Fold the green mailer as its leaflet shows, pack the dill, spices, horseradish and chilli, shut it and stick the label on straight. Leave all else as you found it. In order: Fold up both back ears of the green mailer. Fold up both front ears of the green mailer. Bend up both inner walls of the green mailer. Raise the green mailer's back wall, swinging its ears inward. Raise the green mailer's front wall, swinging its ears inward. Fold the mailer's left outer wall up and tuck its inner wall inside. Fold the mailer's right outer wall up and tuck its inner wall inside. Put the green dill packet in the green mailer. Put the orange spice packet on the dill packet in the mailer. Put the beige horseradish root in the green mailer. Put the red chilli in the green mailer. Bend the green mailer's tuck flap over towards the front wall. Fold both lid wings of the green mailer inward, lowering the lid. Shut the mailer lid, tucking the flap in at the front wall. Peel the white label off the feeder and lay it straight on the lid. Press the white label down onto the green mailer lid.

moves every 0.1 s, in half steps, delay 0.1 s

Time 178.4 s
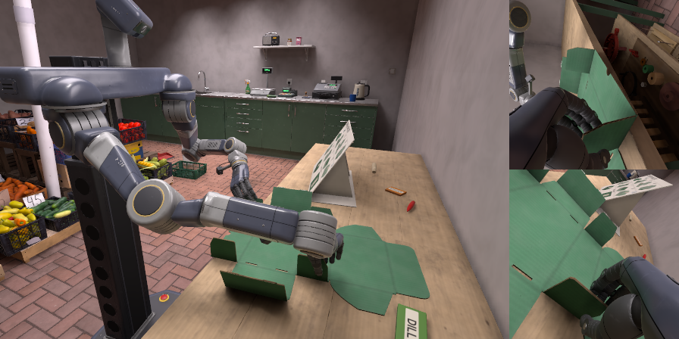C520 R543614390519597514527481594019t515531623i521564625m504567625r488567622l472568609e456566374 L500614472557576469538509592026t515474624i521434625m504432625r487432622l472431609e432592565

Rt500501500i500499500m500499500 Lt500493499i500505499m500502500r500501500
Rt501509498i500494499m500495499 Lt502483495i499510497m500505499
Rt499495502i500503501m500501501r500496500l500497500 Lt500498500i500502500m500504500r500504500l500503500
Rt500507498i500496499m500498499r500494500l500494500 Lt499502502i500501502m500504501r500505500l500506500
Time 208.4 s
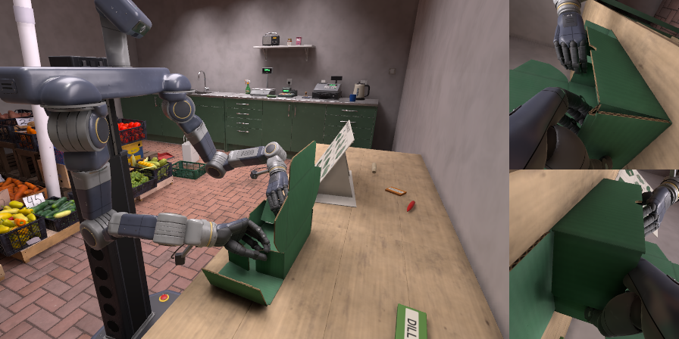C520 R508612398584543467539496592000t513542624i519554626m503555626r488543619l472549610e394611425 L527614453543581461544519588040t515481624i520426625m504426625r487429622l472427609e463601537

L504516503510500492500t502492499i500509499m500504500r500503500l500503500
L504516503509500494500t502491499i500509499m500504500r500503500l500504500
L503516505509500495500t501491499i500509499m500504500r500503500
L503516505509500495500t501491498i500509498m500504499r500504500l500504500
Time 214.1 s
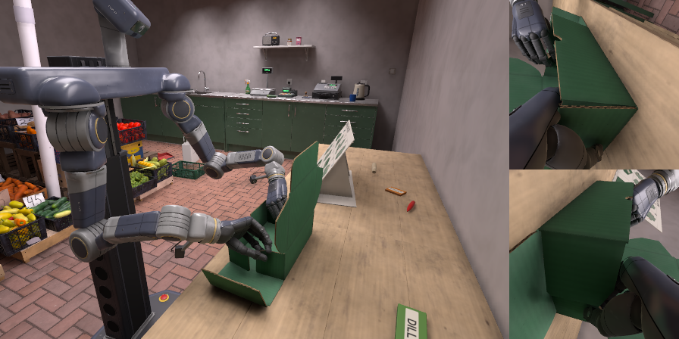C520 R509612397579553469539495592000t515542624i521553626m503554626r488543620l472549610e395612413 L529621455549583473544504590005t510464622i521445624m504443624r488443621l472443609e462602536

R504504501
hold
Ri496480490
L504532501
L502520500496502497500
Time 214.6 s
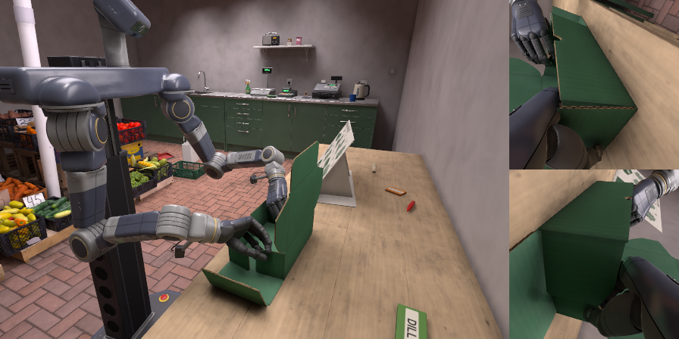C520 R509611397579553469539495592000t515542624i522553626m503554626r488543620l472549610e395612413 L529621455549583473544504590006t510464623i521445624m504443624r488443621l472443609e463601537

L500506502496500497500t504491498i500503499
L500504502496500497500t502497500i500501500m500501500l501500500
Lt500501500i500499500m500499500r500499500l500499500
Lt500502500i500498500m500498500r500498500l500498500
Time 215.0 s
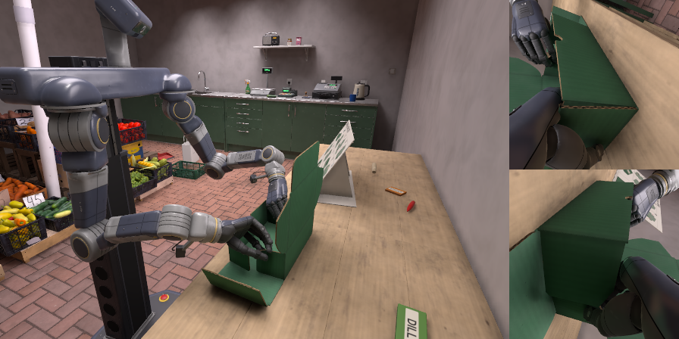C520 R509611397579553469539495592000t515542624i522553626m503554626r488543619l472549610e395612413 L529621455549583473543504590007t510465623i521444625m504443624r488442621l472442609e462602536

Lt500503500i500497500m500496500r500496500l500497500
Lt500504500i500496500m500495500r500495500l500495500
Lt502508501i500490501m500491501r500490500l499488500
Lt504507501i500491501l500491500
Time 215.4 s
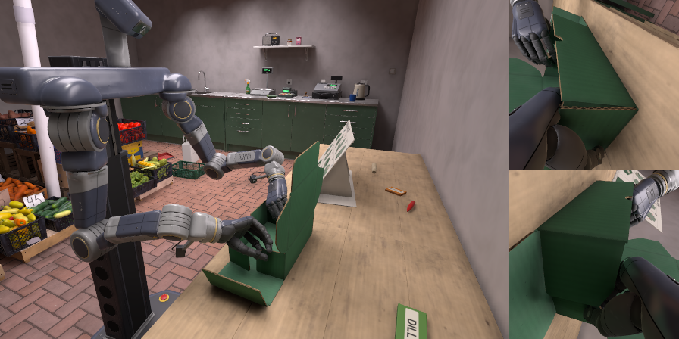C520 R509611397579553469539495592000t515542624i522553626m503554626r488543619l472549610e395612413 L529621455549583473543504590013t510468623i521441624m504439624r488439621l472439609e462602536

Li500493501m500495501l501493500
Li500497500m500498500
Lt501501500
Li500499500m500499500
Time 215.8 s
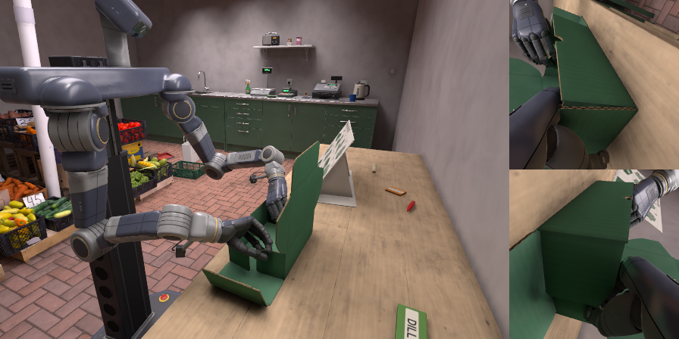C520 R509611397579553469539495592000t515542624i522553626m503554626r488543620l472549610e395612413 L529621455549583473543504590030t514475624i521431625m504431625r488430621l473428609e462602536

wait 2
R500504500
R498502502t502523489i498484493m501493497r500501501
Rt500508497i499495498m501497499r500501500
Rt500499500i500501500m500501500l500501500
Rt500498500i500502500m500502500r500503500l500503500
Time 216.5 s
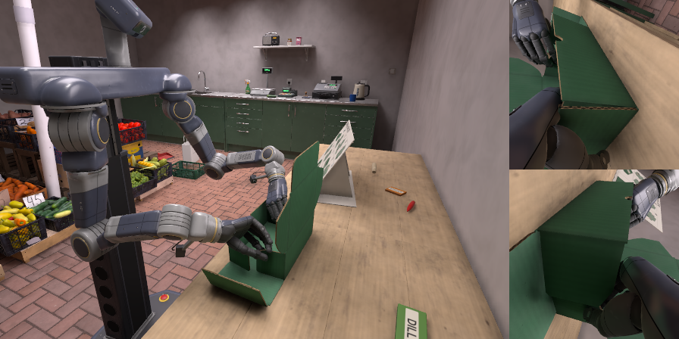C520 R509611397579553469539495592000t515541624i522554626m503555626r488543619l472549610e395612413 L529621455549583473543504590030t514475624i521431625m504431625r488430621l473428609e462602536

R500500500t500497500i500503500m499503500r500504501l500504500
Rt500496500i500503500m500504500r499505501l500505500
Rt500490500i500512499m500510499r499519503l500514500
Ri499511498m501508499r499520502
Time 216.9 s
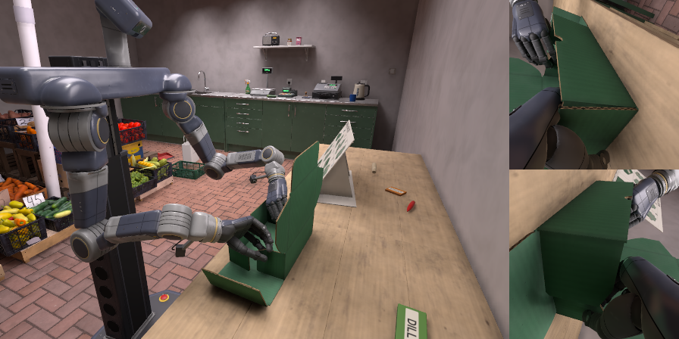C520 R509611397578554469539495592011t515535624i522561626m503561626r488549619l472557610e395612413 L529621455549583473543504590030t514475624i521431625m504431625r488430621l473428609e462602536

Ri499509498m501504499r499523502l500507500
Rt500497500m501500499r500520502l500505500
R497500504i499499499m501498499r501518502 L502502502
R491484505i500497501r500504501 L502488502496502497500
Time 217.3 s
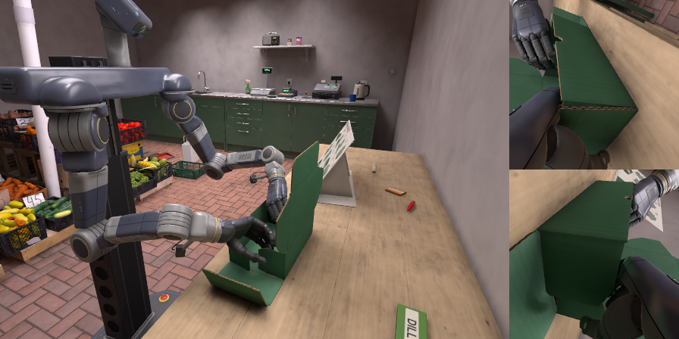C520 R509612397578554469539495592024t515529624i521570624m504566625r488573621l472567610e395612413 L529621455549583473543504590030t514475624i521431625m504431625r488430621l473428609e462602536

R485468505i500496501m500499500r500494501 L504470503497504495500
R479458504r499492501 L504454503498504498500
R477452504r500494500 L502448500504504503500e543470512
R477442502i500499500 L502442498508502510500e559458510
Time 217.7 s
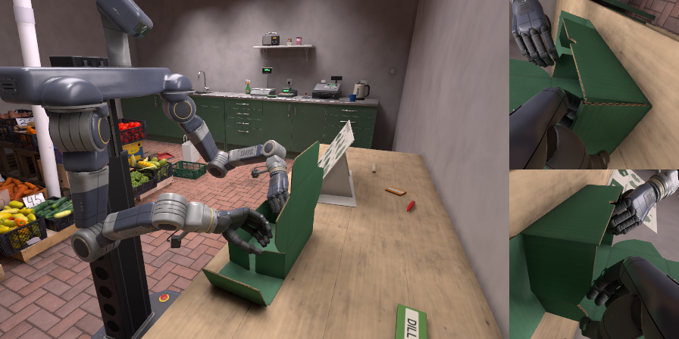C520 R505603398578554469539496592022t515528624i521566625m504565625r487567622l472567610e395612412 L530613456548583472546504589030t514475624i521431625m504431625r488430621l473428609e467598538

R478434498502500502500t500495500i500504500m500505500r500504500l500506500 L500438498511500516500e568450504
R477446490509502504500t500486500i500513500m500514500r500512500l500514500 L500442498513500519500
R479466480519504505500r500512500 L499450496513500519500
R479484468527506509500r500508500 L496460489513500517500
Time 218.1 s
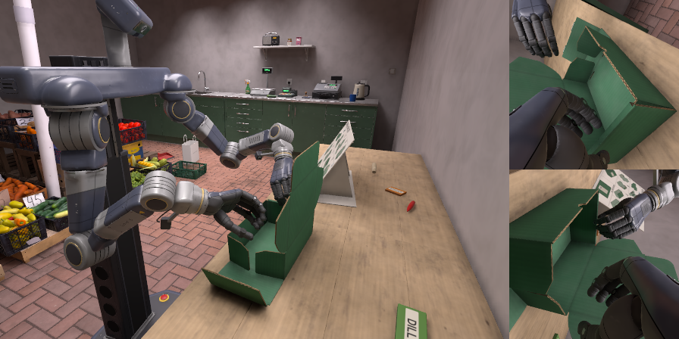C520 R501592397577557471541492591040t515520624i521574625m504575625r487574622l472577610e397611403 L530602456538590479546502589030t514475624i521431625m504431625r488430621l473428609e478590539

R478496462530508511500 L491474482513498519500
R479502460532508512500 L488488476515496521500
R481506460532508512500r500501500 L487496471517496519500
R480506462530506511500 L485500471515496519500
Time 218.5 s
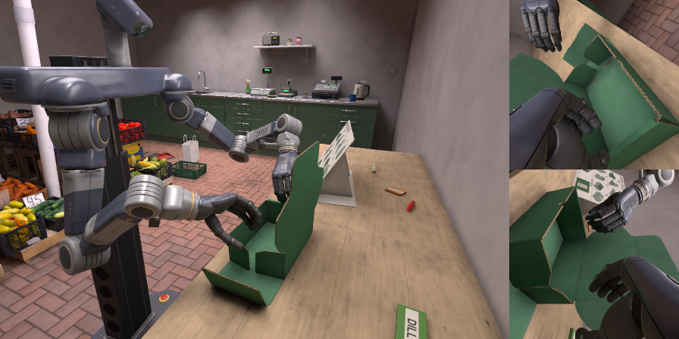C520 R496592388569571483548473583050t515514624i521579625m504579625r487579622l472581610e397609396 L528598451522597491544498590030t514475624i521431625m504431625r488430621l473428609e490580532

R480506462531506510500 L485502471515494519500
R482504462531508510500 L485504471515494519500
R482504462530508511500 L483506469515496521500
R480506462530508511500 L485514471513496519500
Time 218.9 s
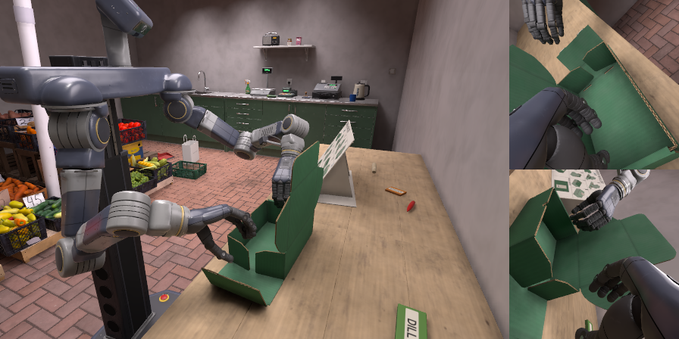C520 R493594381563577496554460574050t515514624i521579625m504579625r487580622l472581610e397609393 L524598445509600502541495591030t514475624i521431625m504431625r488430621l473428609e494576526

R480506462530508511500e492492476 L488522478510496514500
R480506464530506511500 L491530484507498507500
R482506462530506511500 L490538486504500503500
R481510460531508510500 L492552486
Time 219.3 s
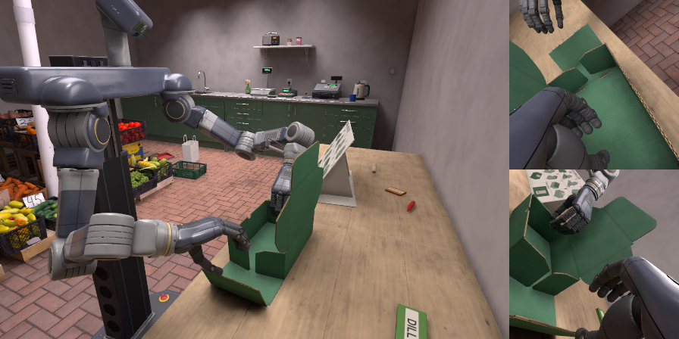C520 R488596372555582514563448558050t515514624i521579625m504579625r487580622l472581610e396607387 L522605440499600509540492591030t514475624i521431625m504431625r488430621l473428609e496575519

R481516460533510510500t500497500i500503500m500503500r500503500l501503500 L492562488e489520496
R482524466529510507500 L492560490
R484530475522508502500r500502500 L494552491
R486544485515508495500 L495542495
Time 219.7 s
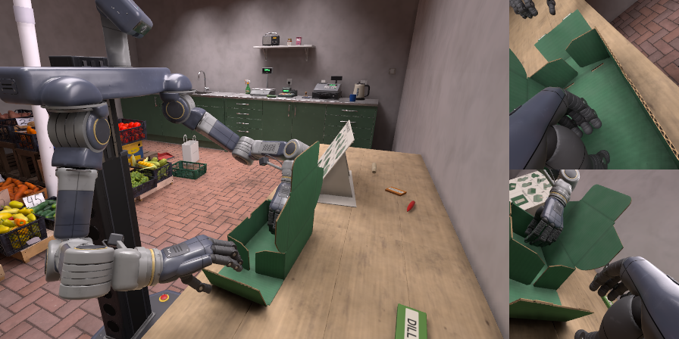C520 R485600365552581527569441543055t514512624i521581625m504582625r487582622l473584610e395606386 L520617437499600509540492591030t514475624i521431625m504431625r488430621l473428609e494579518

R488556490512510490500 L498530500
R489568494508512487500 L500524502
R491572496506512487500 L498522502
R494546499504506491500 L499520504
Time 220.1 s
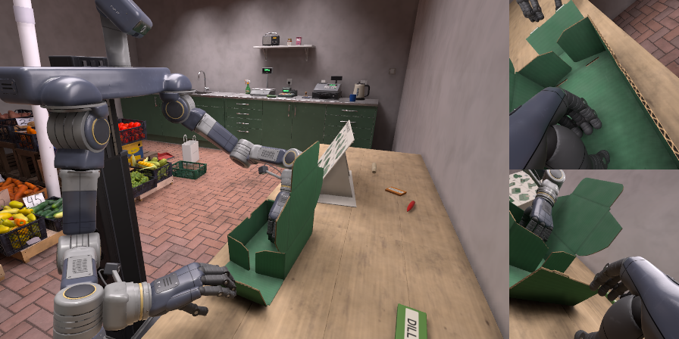C520 R482615362562573530566431530055t514512624i521582625m504582625r487582622l473584610e395610399 L520623436499600508540493591028t514475624i521433625m504433624r488430621l473428609e492582517

R500516500 Lm500497501
Li500497501
Li500496502m499496502
Lm499495502
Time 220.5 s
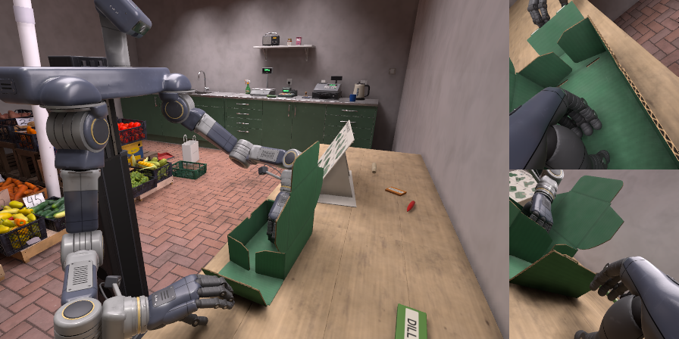C520 R482617362563571530565430530055t514511624i521582625m504582625r487582622l473584610e395610399 L520623436499600507540494591027t514475624i521433624m504433624r488430621l473428609e492582517

Li500495502m499494503
R502498502 Li500494501
R504498501 Lm500494502
R504498501 Li500493501
Li500493502m500494503
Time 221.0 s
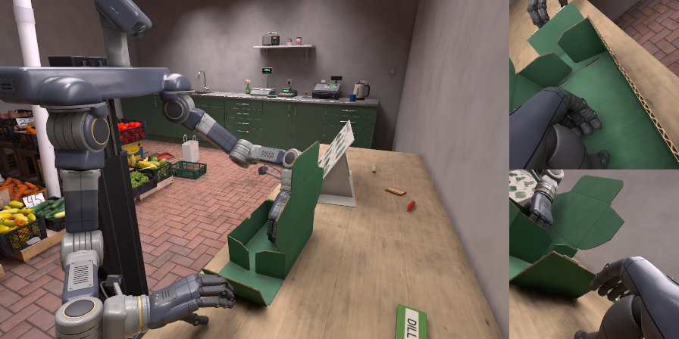C520 R483617362563572530565430530055t514511624i521582625m504582625r487582622l473584610e395610399 L520623436499600507540494591028t514475624i521433625m504432624r488430621l473428609e492582517

Li500493502m500493503
hold
R506500511502502498500 L499520504i500492502
R515500531503504494500 Lm500493503
R522502547504504491500
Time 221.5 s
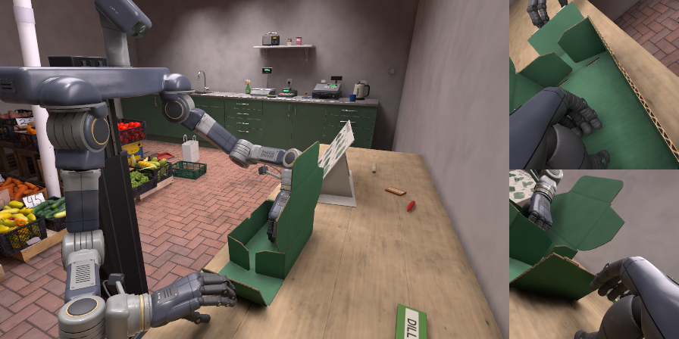C520 R484617365565570530564429528055t514511624i521582625m504582625r487582622l473584610e395611402 L520623436499600507540494591029t514475624i521432625m504432625r488430621l473428609e492582517

R525504553504504489500 Li499491502
R527504554504504489500 Lm500493503
R525504551504504489500
R520504546504502489500 Lm500492503
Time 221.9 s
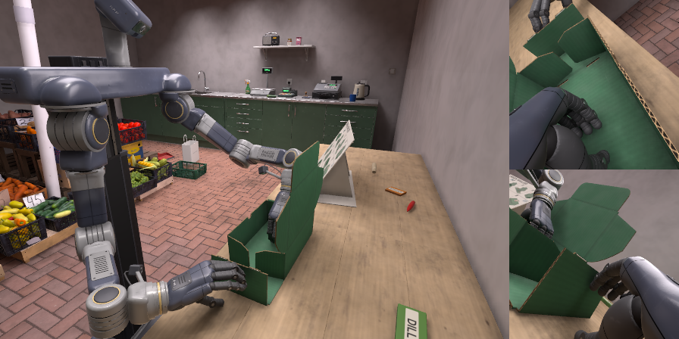C520 R490617377572563530558422524055t514511624i521582625m504582625r487582622l473584610e396612414 L520622437499600507540494591029t514475624i521432626m504431625r488430621l473428609e492582517

R515504541504502491500 Li500491501
R511504530503502494500 Li500490501
R507502518i501500500
R505496509500498498500t501499500
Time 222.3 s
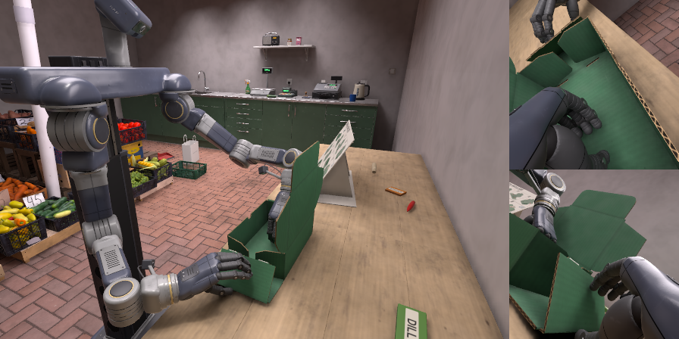C520 R492617383575559530555419521054t513512624i520582625m504582625r487582622l473584610e397612420 L520622437499600507540494591029t514475624i521432625m504431625r488430621l473428609e492582517

R503488507501496496500t503499501
R503480507503494494500t504501501i501501500
R505472509503492494500 Li499490502
R508464514506488491500i500499500r500497500l500499500 Li499489502
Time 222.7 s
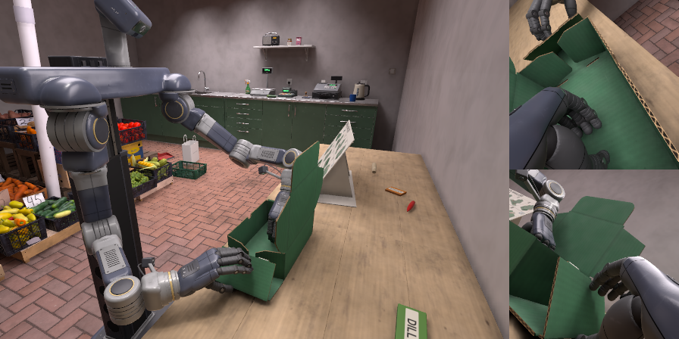C520 R493613384576556533552417523060t512507624i522582625m504582625r487582622l473584610e396612418 L520623437499600507540494591029t514475624i521432625m504431625r488430621l473428609e492582517

R511458518506482489500t504510500i499496500m500498500r500494500l500494500
R516460523506476489500t504510500 Lm501491503
R521466528508472491500i500497500e498496433
R525476531502470498500t503509500i500497500m500498500r500498500
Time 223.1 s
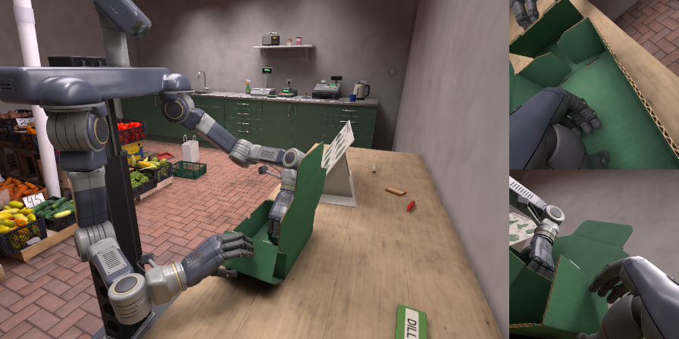C520 R496604389573549548541413527051t514513624i521578625m504580625r487577622l473579610e396611407 L520622437499600507540494591030t514475624i521431626m504430625r488430621l473428609e492582517

R524486527497472506500t502508500i500495500m500497500r500497500l500497500 Li499489501
R525494529494472509500t501508500i500495500m500496500r500496500l500496500 Lm500493503
R525500531490474510500t501508499i500495500m500496500r500496500l500495500
R525504531486478512500t500505499i500496500m500496500r500495500l500495500
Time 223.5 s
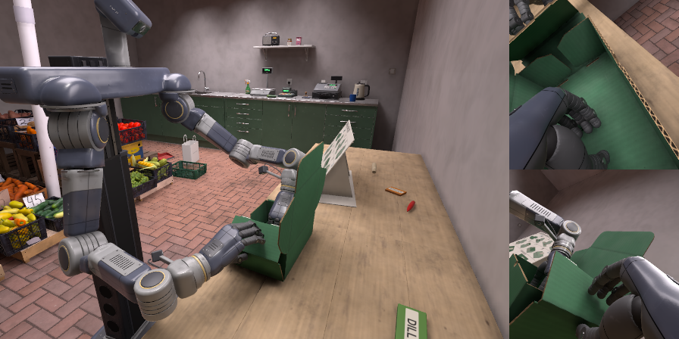C520 R500603396558556559540417540038t515521624i521573625m504576625r487573622l473574610e399608392 L520622437499600507540494591031t514475624i521430625m505430625r488430621l473428609e492582517

R523506530485480514500t500502500m500496500r500495500l500495500 Li500491501
R519508530483480515500r500496500
R517512531481480515500i500498500m500498500r500497500l500497500 Lm499493503
R514508525486486510500t500499500r500498500 Lm499493504
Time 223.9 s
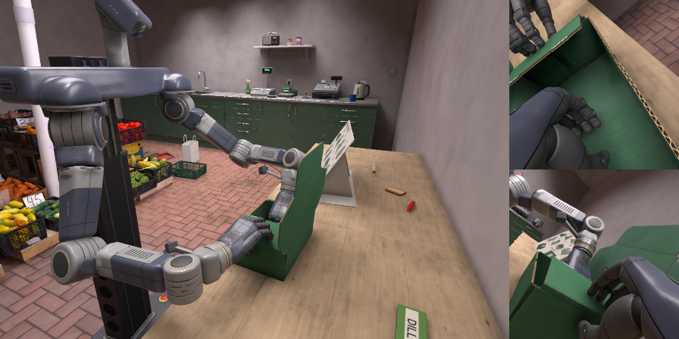C520 R504605402542569558541428556034t515522624i521571625m504572625r487567622l473569610e405604381 L520622437499600507540494591031t514475624i521430625m505430625r488430621l473428609e492582517

R508506514493494505500i500499500 Lm499493504
Li500491502
Ri500501500
Rt500500501 Li501492502
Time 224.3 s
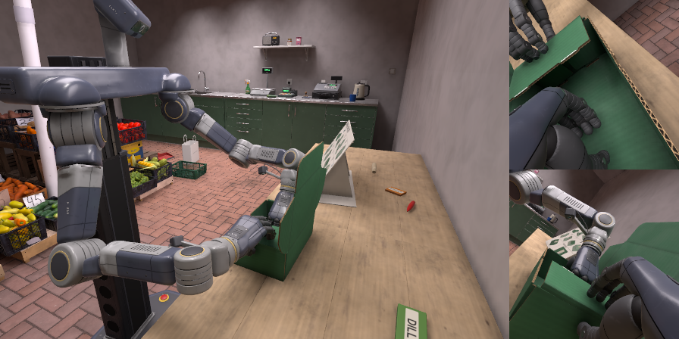C520 R504605403539572557541431560035t515521624i521570625m504572625r487566622l473568610e407603379 L520622436500600507540494591030t514475624i520430626m504432625r488430621l473428609e492582517

R504508511494502499500 Li501492501
R505510515484504497500t500501500i500499500 Lm499491503
R507512519476506498500t500499500i500501500m500502500r500502500l500502500
R507512519472508497500t500498500i500503500m500504500r500504500l500504500e487504506
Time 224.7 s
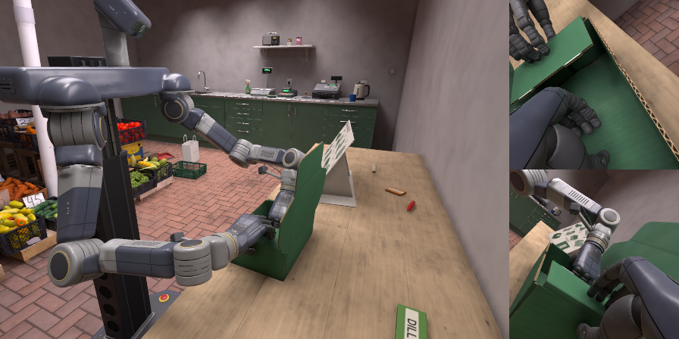C520 R505605404541578547542438566037t514519624i521570625m504572625r487567622l473569610e406603380 L520622436500600507540494591030t514475624i521430626m504432625r488430621l473428609e492582517

R505514517472508495500t501501500i500501500m500501500r500501500l500502500
R504514513475508493500t501501500i500502500m500502500r500502500l500502500 Li501493501
R502514511475510492500t501496500i500511500m500507500r500511500l500511500 Lm498491503
R502514511473510489500t502494500i500513500r500513500l500513500
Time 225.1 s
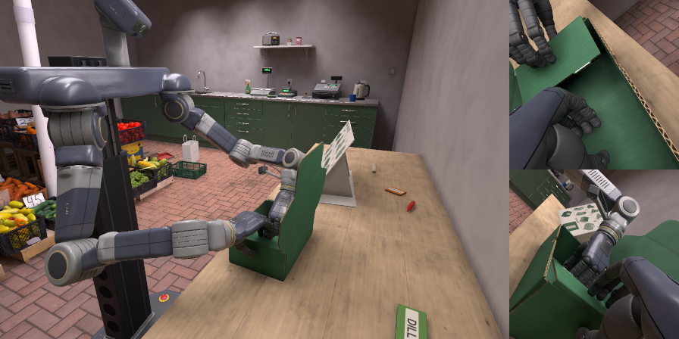C520 R505608405547584527544451575047t514514624i521575625m504577625r487572622l472574610e403605382 L520622436500600507540494591030t514475624i521430626m504431625r488430621l473428609e492582517

R501512508472508489500t502498500i500508500m500502500r500508500l500507499 Lm498491503
R499510504473508491500t502500501m500499500 Li501494501m499491503
R498512502475508492500t501508500i500498500m500499500r500496500l500496500 Li501495501
R498514500473506491500t500510500i500496500l500497500
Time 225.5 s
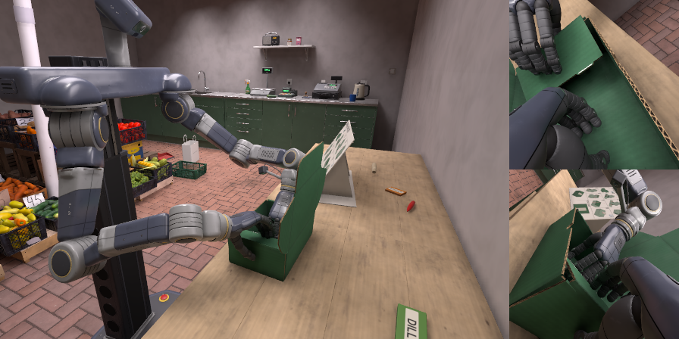C520 R505610406554584507546464581053t516513624i521583625m504579625r487579622l472581609e400607389 L520622436500600506540494591031t514475624i521429626m503430625r488430621l473428609e492582517

R498514500475504493500t500509499i500495500 Li501496501
R498512500478502496500i500495500m500499500r500498500l500498500 Lm500492503
R498512500482502499500t500506500i500495500m500498500r500498500l500498500 L497522504506500501500i500496501m500493503
R498514498484500501500t501506500i500494500m500497500r500498500l500498500
